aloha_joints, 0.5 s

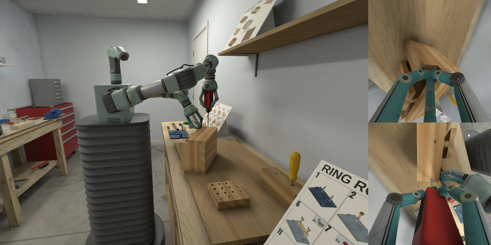R joints 107 22 -84 73 -129 136 61, 558 -133 323, 0 -1 -100, -53 85 -1, 33, tips 0 -18 144, 26 12 144, -25 10 145. L joints 92 10 -88 106 -142 90 96, 505 -107 186, 42 -32 -85, 87 43 27, 0, tips 0 9 146, 5 -3 144, -8 -3 146. Torso joints 404. Base. Camera 221 -1138 462, 18 96 -22, 98 -18 -1
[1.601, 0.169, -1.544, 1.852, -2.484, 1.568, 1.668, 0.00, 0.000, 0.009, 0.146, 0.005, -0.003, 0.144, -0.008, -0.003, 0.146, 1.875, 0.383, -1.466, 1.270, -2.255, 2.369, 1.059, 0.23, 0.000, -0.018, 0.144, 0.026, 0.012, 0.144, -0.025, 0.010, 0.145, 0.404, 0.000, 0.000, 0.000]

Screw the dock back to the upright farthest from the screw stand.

[1.599, 0.168, -1.546, 1.846, -2.482, 1.567, 1.665, 0.00, 0.000, 0.007, 0.145, 0.004, -0.003, 0.144, -0.005, -0.001, 0.144, 1.851, 0.384, -1.467, 1.274, -2.259, 2.360, 1.077, 0.13, 0.000, 0.017, 0.117, -0.015, -0.008, 0.112, 0.022, -0.013, 0.102, 0.404, 0.000, 0.000, 0.000]
